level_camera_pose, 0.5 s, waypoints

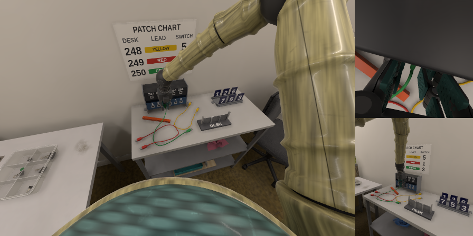R -82 535 607, -7 98 20, 97 2 26, 25. Camera 609, 0 73 68, 100 0 0
R479634402493598520597502526025

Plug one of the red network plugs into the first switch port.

R480628398493598519597502526028
